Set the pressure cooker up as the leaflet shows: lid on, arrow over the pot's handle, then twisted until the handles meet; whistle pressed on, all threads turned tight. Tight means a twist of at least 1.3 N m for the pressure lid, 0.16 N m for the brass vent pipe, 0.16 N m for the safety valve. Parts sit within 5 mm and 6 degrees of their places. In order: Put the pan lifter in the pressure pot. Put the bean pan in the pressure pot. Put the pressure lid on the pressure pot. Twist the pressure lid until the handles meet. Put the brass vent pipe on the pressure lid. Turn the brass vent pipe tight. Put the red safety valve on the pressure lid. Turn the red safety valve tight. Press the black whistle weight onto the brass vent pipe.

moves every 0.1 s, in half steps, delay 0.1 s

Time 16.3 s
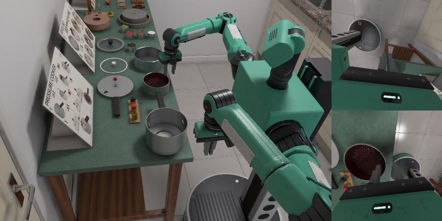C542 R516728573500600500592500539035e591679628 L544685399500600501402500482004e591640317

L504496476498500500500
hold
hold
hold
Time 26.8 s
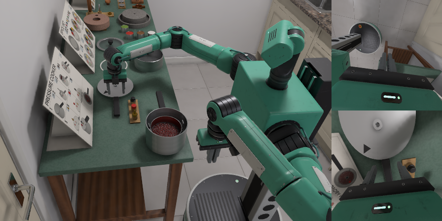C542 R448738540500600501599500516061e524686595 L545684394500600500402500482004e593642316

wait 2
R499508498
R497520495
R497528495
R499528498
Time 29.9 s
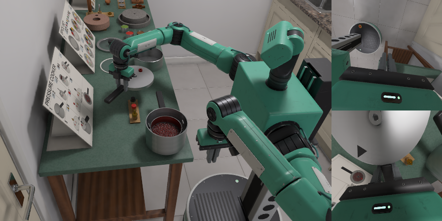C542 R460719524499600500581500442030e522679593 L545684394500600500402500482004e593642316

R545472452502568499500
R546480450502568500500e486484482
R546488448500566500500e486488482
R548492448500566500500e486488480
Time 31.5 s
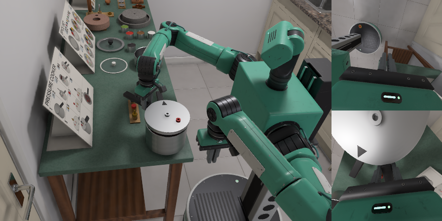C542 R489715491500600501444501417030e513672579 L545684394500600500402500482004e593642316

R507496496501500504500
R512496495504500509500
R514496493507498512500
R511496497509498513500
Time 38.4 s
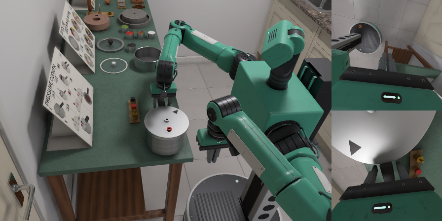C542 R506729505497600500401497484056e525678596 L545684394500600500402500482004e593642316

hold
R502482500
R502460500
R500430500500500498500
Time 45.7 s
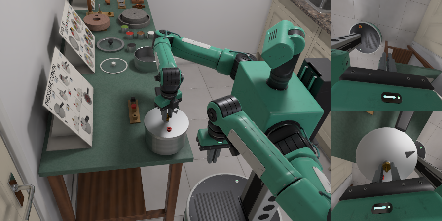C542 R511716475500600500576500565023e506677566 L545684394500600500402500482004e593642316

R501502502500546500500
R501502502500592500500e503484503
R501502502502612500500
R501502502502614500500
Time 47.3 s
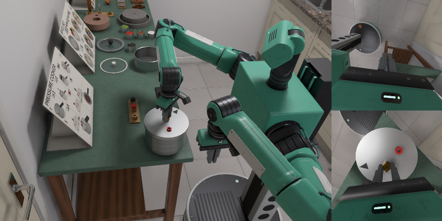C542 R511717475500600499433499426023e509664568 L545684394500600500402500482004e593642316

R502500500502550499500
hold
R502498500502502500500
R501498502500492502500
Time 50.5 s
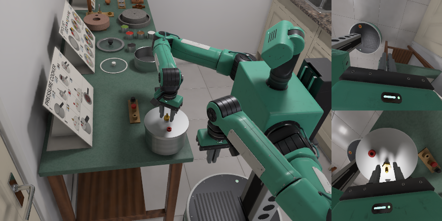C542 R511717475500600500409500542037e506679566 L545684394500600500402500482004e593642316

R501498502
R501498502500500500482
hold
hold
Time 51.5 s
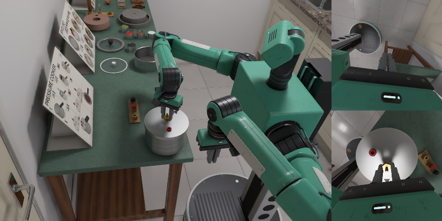C542 R511717475500600500409500542023e506679566 L545684394500600500402500482004e593642316

R501500502500592500500
R501500502500610500500
R501500502502614500500e501484502
R502500500502614500500
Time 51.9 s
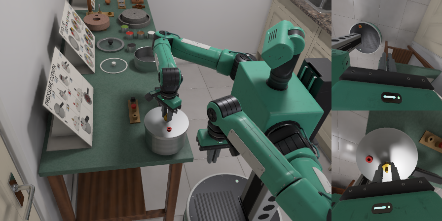C542 R511717475500600500452500588023e506677566 L545684394500600500402500482004e593642316

R502500500502612500500
R502500500501612502500
R502500500501612502500e503480505
R502500500501614502500
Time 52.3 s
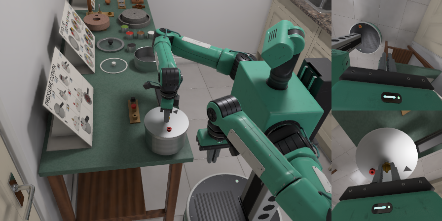C542 R511717475500600500533500594023e506674567 L545684394500600500402500482004e593642316

R502500500502614500500
R502500500502612500500 L502498500
R502500500502612500500
R502500500502612500500e502484500
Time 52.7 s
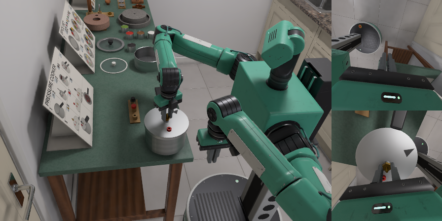C542 R511717475500600500593500538023e507671567 L545684394500600500402500482004e593642316

R502500500501612502500
R502500500501614502500
R502500500502612500500e503480503
R500500500500612500500
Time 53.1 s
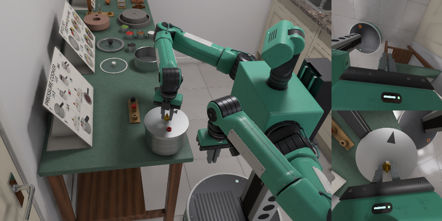C542 R511717475500600500590500457023e508667568 L545684394500600500402500482004e593642316

R500500500501614502500
R500500502501612502500
R500500502502614500500e504478499
R500500502502614500500
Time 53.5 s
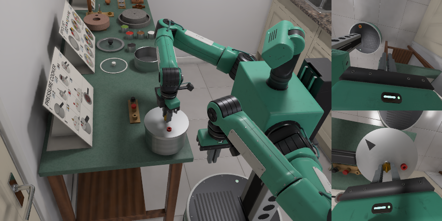C542 R512717475500600500529500404023e509663568 L545684394500600500402500482004e593642316

R500500502501614502500
R500500502502612500500
R500500502502608500500
R500500502502588500500e505478497
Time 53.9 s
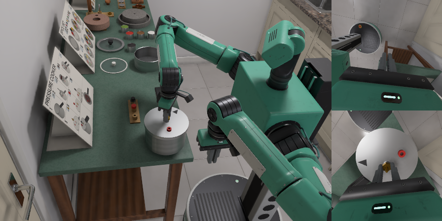C542 R512717475500600499448500415023e510659568 L545684394500600500402500482004e593642316

R500498502502566500514
R500498502502536500500
R501498502
hold
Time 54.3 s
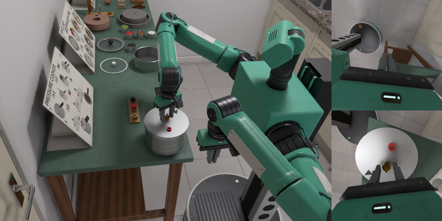C542 R511717475500600500418500442037e510656568 L545684394500600500402500482004e593642316

R503498503502492500500
R502498500500454500500
R502500500498412500500
R501500502498390500500
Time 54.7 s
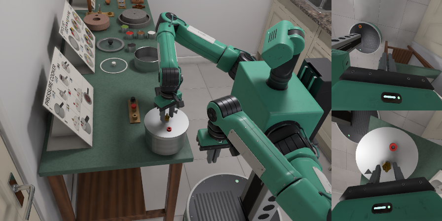C542 R511717475500600500434500425037e510658568 L545684394500600500402500482004e593642316

R501498502500388500500
R502498500500388500500e494516499
R502498500498386500500
R504500501498386500500
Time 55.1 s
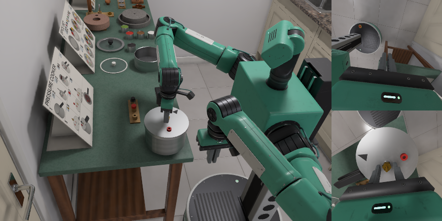C542 R511717475500600500511500401037e509663568 L545684394500600500402500482004e593642316

R503500503498388500500
R502498500498388500500e496516499
R502498500498388500500
R502498500500388500500
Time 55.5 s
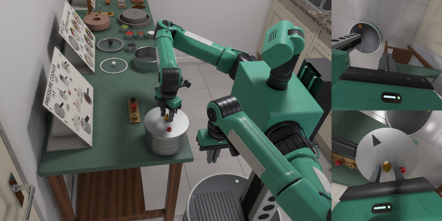C542 R511717475500600500581500442037e508667568 L545684394500600500402500482004e593642316

R501500502500386500500
R501500502498388500500e498514500
R501500502498388500500
R502498500498388500500
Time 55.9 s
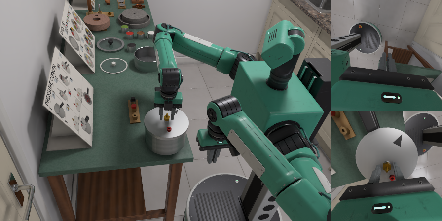C542 R511717475500600500598500521037e507670567 L545684394500600500402500482004e593642316

R502498500498386500500
R501500502500386500500
R501500502500388500500e497514495
R502498500500388500500
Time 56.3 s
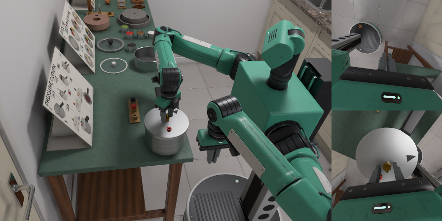C542 R511717475500600500549500587037e506674567 L545684394500600500402500482004e593642316

R502498500498388500500
R502500500498390500500
R501498502500388500500e498512500
R503498503500388500500
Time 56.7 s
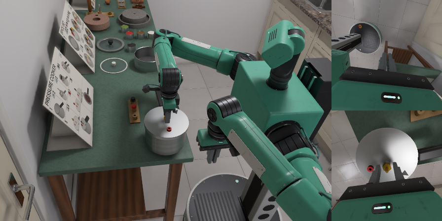C542 R511717475500600500468500595037e506678566 L545684394500600500402500482004e593642316

R504498501500390500500
R502500500500408500500
R500498502500436500500
R501498502500466500500
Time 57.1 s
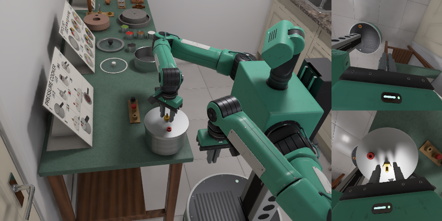C542 R511717475500600500413500550037e505680566 L545684394500600500402500482004e593642316

R501498502500490500500
Re500496498
R502500500500500500482
hold
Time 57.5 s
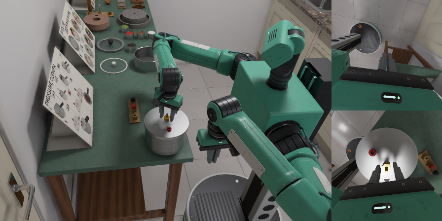C542 R511717475500600500409500541035e506680566 L545684394500600500402500482004e593642316

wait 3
R501498502500500500495
hold
hold
R501498502500548500500
R501500502500594500500
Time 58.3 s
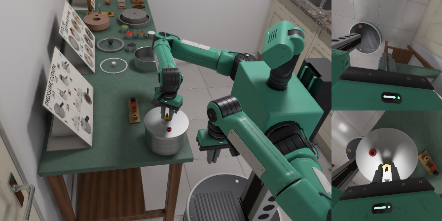C542 R511717475500600500411500545023e506680566 L545684394500600500402500482004e593642316

R501500502502610500500e501484502
R501500502502612500500
R501500502502614500500
R503498503501612502500
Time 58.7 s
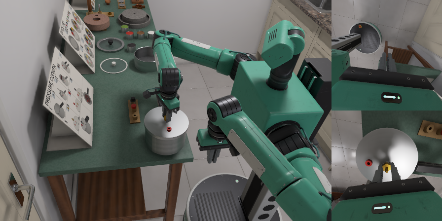C542 R511717475500600500472500596023e506677567 L545684394500600500402500482004e593642316

R504498501501612502500e502480500
R502498500502612500500
R502498500502614500500
R502498500502612500500
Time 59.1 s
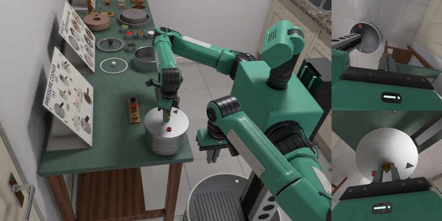C542 R511717475500600500553500585023e507673567 L545684394500600500402500482004e593642316

R502498500502612500500e502482500
R502500500502614500500
R502500500502612500500
R502500500502614500500
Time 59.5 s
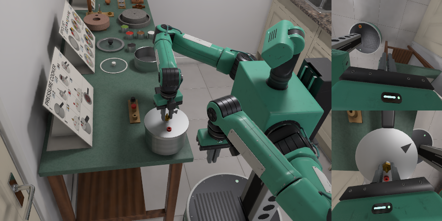C542 R511717475500600500598500518023e507670568 L545684394500600500402500482004e593642316

R502500500502612500500e503480497
R502500500501614502500
R500498500501612502500
R500498500502614500500
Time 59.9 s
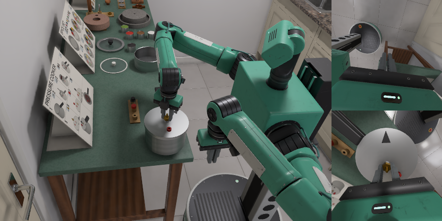C542 R512717475500600500579500439023e508666568 L545684394500600500402500482004e593642316

R500498500502614500500e504478501
R500498500501612502500
R500498502501612502500
R500498502502612500500
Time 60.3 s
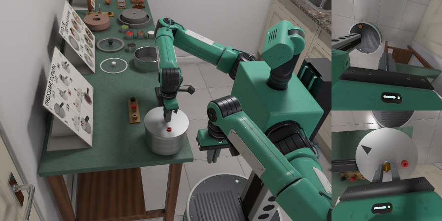C542 R512717475500600500508500400023e509662568 L545684394500600500402500482004e593642316

R500498502502612500500e505476497
R500498502502608500500
R500498502502590500500
R500498502504566501514
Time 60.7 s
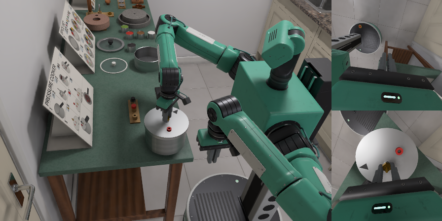C542 R512717475500600499433499425023e510658568 L545684394500600500402500482004e593642316

R500498502504536501500
R501498502502512500500
hold
R501498502500492500500
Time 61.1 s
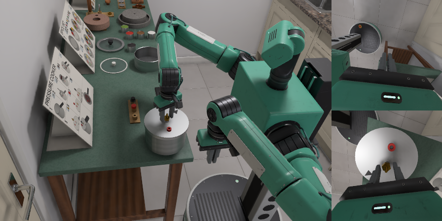C542 R511717475500600500418500442037e510657567 L545684394500600500402500482004e593642316

R501498502500454500500
R501500502498412500500
R501500502498390500500e496520501
R502498500498386500500
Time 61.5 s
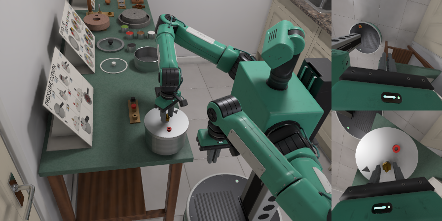C542 R511717475500600500450500413037e509660568 L545684394500600500402500482004e593642316

R504498501500386500500
R504500501500388500500
R502500500498386500500e496516499
R501498502498386500500
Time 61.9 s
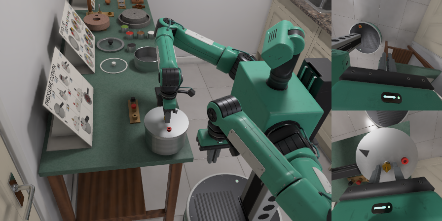C542 R511717475500600500532500405037e508664568 L545684394500600500402500482004e593642316

R501498502498388500500
R502500500498390500500
R502498500500388500500
R502500500500388500500e496514499
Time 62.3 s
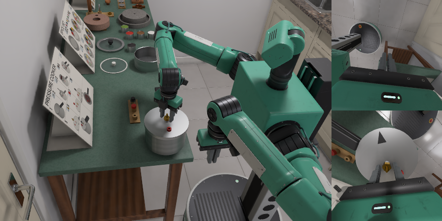C542 R511717475500600500592500460037e507669567 L545684394500600500402500482004e593642316

R501498502498388500500
R501498502498388500500
R501498502498388500500
R502500500500388500500
